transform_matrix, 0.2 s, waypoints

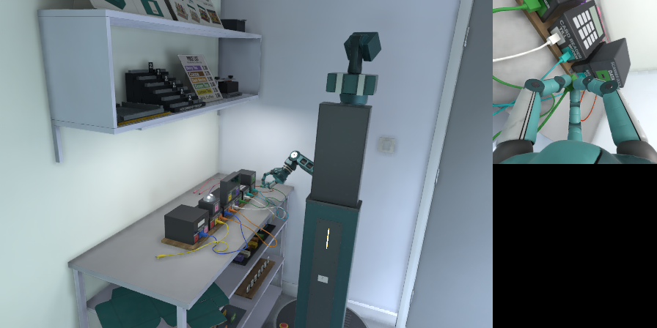R 171 446 951, 0 80 -60, 86 31 41, 8, tips 0 -16 152, 5 3 147, -14 8 152. Base. Camera -1651 -214 1671, 88 37 -30, 40 -91 4
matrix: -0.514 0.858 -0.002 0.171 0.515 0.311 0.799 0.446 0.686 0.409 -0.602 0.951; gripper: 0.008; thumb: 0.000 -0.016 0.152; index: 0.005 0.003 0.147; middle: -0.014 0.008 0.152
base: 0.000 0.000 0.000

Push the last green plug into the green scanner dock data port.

matrix: -0.409 0.908 0.094 0.194 0.574 0.176 0.800 0.462 0.709 0.381 -0.593 0.958; gripper: 0.000; thumb: 0.000 -0.007 0.148; index: 0.004 0.003 0.147; middle: -0.003 0.002 0.147
base: 0.000 0.000 0.001
